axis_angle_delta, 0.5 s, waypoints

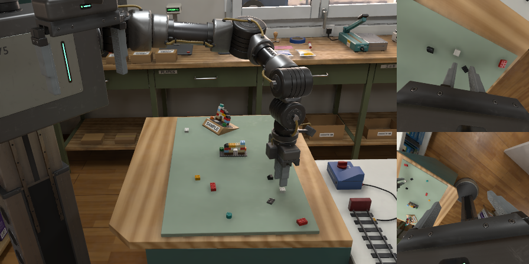R 455 -40 1362, 0 0 -100, 0 -100 0, 110. L 518 455 937, -1 -1 -100, 82 -57 0, 28. Base. Camera 970 -316 1545, -63 63 -46, 72 70 -3

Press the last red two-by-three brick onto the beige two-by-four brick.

right position: 0.0 -0.1 0.0; rotation: 0.71 0.70 -0.04 0.1
left position: 10.8 -5.6 -3.2; rotation: 0.07 -0.05 1.00 6.1
base: 0.0 0.0 0.0
